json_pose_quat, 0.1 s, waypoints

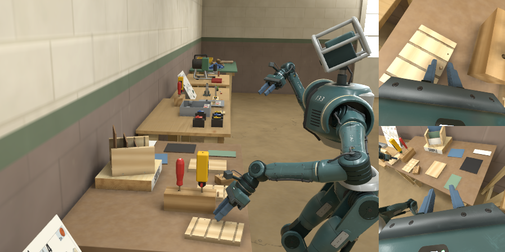R 311 -427 328, 63 52 -58, 64 -77 0, 36. L 503 438 44, 64 13 -75, 18 -98 -2, 26. Base. Camera 468 1668 680, 11 -96 -25, -99 -12 1
{"right": {"position": [0.311, -0.427, 0.328], "rotation": [0.155, -0.836, -0.301, -0.431], "gripper": 0.036}, "left": {"position": [0.503, 0.438, 0.044], "rotation": [0.040, -0.933, -0.081, -0.348], "gripper": 0.026}, "base": [0.000, 0.000, 0.000]}

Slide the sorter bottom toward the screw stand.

{"right": {"position": [0.310, -0.427, 0.329], "rotation": [0.155, -0.837, -0.298, -0.433]}, "left": {"position": [0.493, 0.437, 0.094], "rotation": [0.042, -0.933, -0.081, -0.348]}, "base": [0.000, 0.000, -0.001]}
